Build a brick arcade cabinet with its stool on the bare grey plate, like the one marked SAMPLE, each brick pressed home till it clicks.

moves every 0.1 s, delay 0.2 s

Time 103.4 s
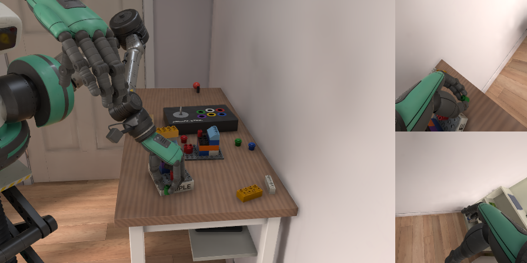C525 R465538366500600500584500446096t515488623i521606624m504606625r487607622l472604602e382532338 L488619424500600500403500526008t515464625i523440626m506443626r490457556l478459551e453540510

L538488534500518500500t500488496m500506497
L535490538501518499500i499506498
L528491539501517499500e493571522
L520493539501516499500e496583510
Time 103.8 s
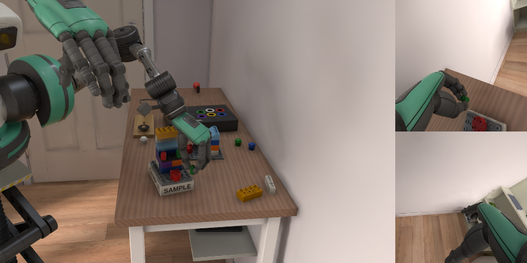C525 R465538366500600500584500446096t515488623i521606624m504606625r487607622l472604602e382532338 L505612436499600499413500549008t515464625i523440625m506443626r490457556l478458551e447555526

L513494541501517500500
L507492548501518500500
L501492552501518500500
L496493553501518500500
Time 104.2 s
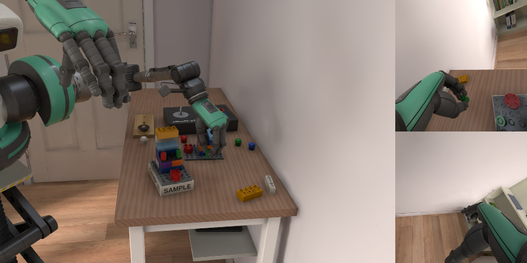C525 R465538366500600500584500446096t515488623i521606624m504606625r487607622l472604602e382533338 L514608453500600499427501569007t515464624i524440625m507443626r490457556l478458551e445586531

L492496550501518500500e489514502
L491500546502516500500e489509504
L491506538502513500500e491508502
L493511528502510500500
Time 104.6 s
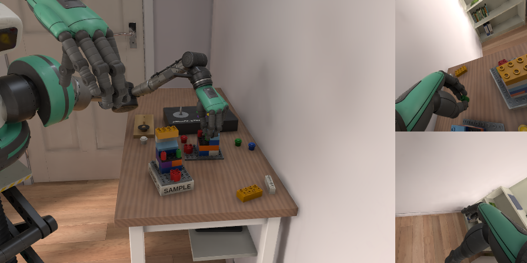C525 R465538366500600500584500446096t515488623i521606624m504606625r487607622l472604602e382533338 L513606474500600498448502586007t515464624i524440625m507443626r490457556l478458551e440601530

L495513517502506500500
L497513508501503500500
L499508503
L500503501
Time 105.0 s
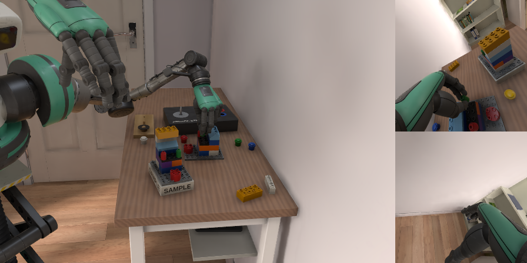C525 R465538366500600500584500446096t515488623i521606624m504606625r487607622l472604602e382532338 L510610486500600499462501592007t515464624i524440625m507443626r490457556l478458551e436605530

hold
hold
L500500500
L500503501499500501500
L500506502498500501500
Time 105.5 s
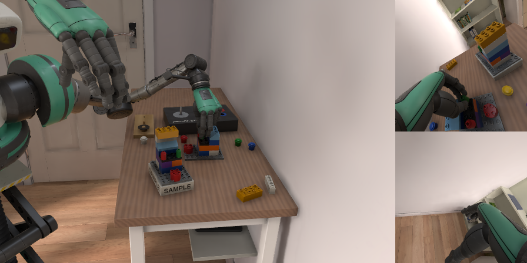C525 R465538366500600500584500446096t515488623i521606624m504606625r487607622l472604602e382532338 L510613487500600499463501593007t515464624i524440625m507443626r490457556l478458551e436606530

L500506502
L500504501
L500503500
L500503500
